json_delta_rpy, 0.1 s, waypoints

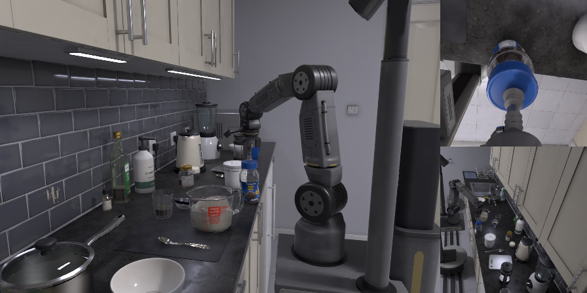R 307 -310 173, 4 -6 -100, 40 -92 7, 40. Base. Camera 160 895 442, 21 -96 -17, -98 -21 -1

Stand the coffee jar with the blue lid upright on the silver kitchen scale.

{"arm": {"position": {"x": 0.0, "y": 0.0, "z": -10.0}, "rotation": {"roll": -0.3, "pitch": -0.4, "yaw": 0.0}, "grip": 0.00}, "base": {"forward": 0.0, "left": -0.3, "turn_left": 0.0}}
